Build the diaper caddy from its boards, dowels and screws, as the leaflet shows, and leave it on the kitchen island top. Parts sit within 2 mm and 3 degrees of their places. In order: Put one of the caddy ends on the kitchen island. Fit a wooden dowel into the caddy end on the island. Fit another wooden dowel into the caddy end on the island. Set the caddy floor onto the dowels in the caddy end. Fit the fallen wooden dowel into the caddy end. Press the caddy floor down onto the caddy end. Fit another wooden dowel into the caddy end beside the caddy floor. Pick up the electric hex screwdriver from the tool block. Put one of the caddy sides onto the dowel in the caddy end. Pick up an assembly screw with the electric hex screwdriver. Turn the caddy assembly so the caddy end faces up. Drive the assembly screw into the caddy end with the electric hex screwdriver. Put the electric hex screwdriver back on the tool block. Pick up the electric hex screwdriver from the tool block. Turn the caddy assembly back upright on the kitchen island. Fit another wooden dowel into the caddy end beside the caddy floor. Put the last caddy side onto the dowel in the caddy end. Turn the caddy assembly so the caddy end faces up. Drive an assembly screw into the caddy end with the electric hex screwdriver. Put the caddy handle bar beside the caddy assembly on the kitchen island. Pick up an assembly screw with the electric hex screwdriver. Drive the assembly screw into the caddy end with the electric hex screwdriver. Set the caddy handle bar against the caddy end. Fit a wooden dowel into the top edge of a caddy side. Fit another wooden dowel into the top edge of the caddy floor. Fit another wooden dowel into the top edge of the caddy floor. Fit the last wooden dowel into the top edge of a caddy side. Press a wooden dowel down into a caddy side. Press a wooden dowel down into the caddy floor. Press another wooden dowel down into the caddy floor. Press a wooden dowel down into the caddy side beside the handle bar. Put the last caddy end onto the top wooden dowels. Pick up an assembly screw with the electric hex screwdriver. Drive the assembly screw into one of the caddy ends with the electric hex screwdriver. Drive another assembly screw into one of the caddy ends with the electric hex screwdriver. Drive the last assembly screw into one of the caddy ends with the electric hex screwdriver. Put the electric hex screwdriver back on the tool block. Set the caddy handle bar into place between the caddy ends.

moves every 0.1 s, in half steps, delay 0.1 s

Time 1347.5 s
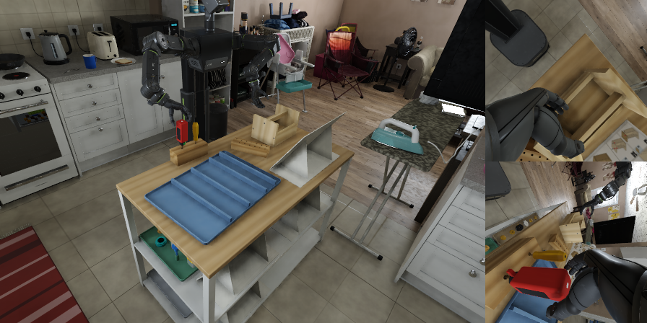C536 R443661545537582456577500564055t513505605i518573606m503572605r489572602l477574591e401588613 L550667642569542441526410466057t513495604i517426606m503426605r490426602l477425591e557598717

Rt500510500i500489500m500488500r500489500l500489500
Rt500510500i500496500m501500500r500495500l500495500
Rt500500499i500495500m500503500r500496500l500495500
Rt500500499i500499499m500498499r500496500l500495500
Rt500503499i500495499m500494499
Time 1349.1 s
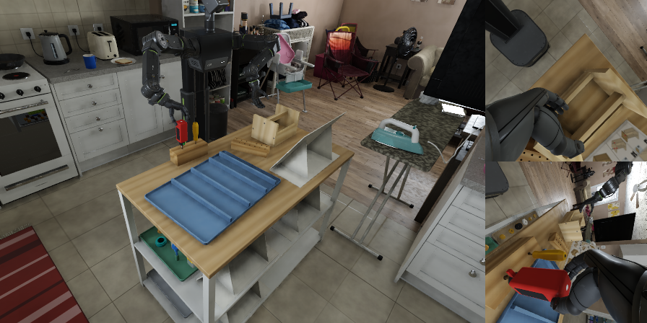C536 R443661545534582454581500559038t513512604i518562605m503564606r489557602l477558592e400587613 L550667642569542441526410466057t513495604i517426606m503426605r490426602l477425591e557598717

R504496505500530500500
R504496505500538500500
R505496506500542500500
R504498505500544500500
R504498505500544500500
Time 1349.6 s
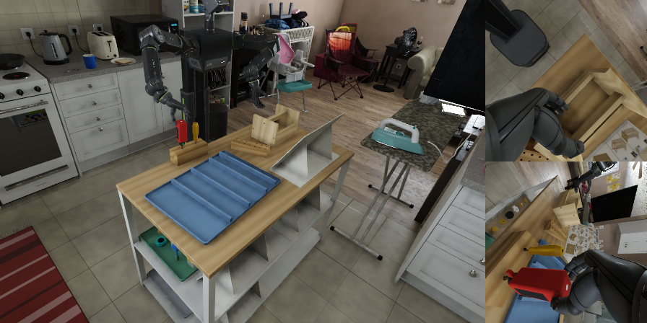C536 R443661545520582446594500535038t513512604i518562605m503564606r489557602l477558592e396581617 L550667642569542441526410466057t513495604i517426606m503426605r490426602l477425591e557598716

R504498505500544500500
R504498505500544500500
R504496505500544500500
R504496505500544500500
R504498505500544500500
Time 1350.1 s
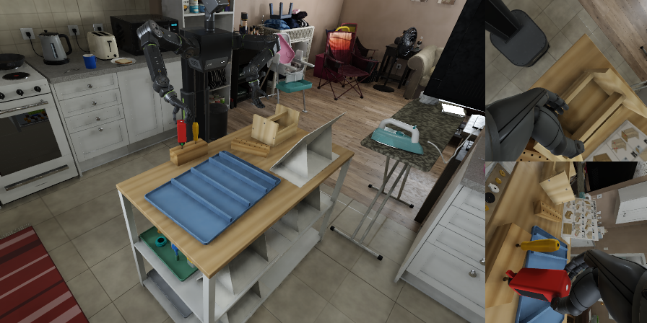C536 R443661545502582443600500503038t513512604i518562605m503564606r489557602l477558592e393577620 L550667642569542441526410466057t513495604i517426606m503426605r490426602l477425591e557598716

R504498505500544500500
R504498505500546500500t502512499i499494499
R503498502500546500500
R504498501500544500500
R504498501500544500500e490526493
